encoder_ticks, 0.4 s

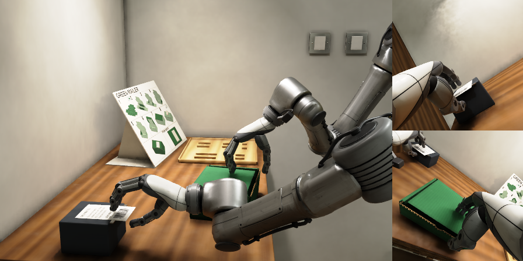R joints 27 8 -47 116 -7 -109 58, 538 -24 100, -1 0 -100, 99 -11 -1, 72, tips 11 7 134, 25 95 135, 6 95 135, -12 96 131. L joints 47 47 -80 72 -52 -47 136, 803 257 80, 77 -1 -64, -64 1 -77, 40, tips 14 -22 134, 25 -79 135, 7 -79 135, -11 -78 131. Torso joints 778. Base. Camera 538 1118 463, 12 -97 -22, -99 -13 -1
2353,2140,1511,3372,1967,811,2712,72,11,7,134,25,95,135,6,95,135,-12,96,131,2578,2584,1143,2863,1455,1517,3600,40,14,-22,134,25,-79,135,7,-79,135,-11,-78,131,778,0,0,2048

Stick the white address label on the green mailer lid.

2353,2140,1511,3372,1967,811,2712,59,12,15,134,25,87,135,6,88,135,-12,89,131,2578,2584,1143,2863,1455,1517,3600,31,15,-28,134,25,-73,135,7,-74,135,-11,-73,131,778,0,0,2048
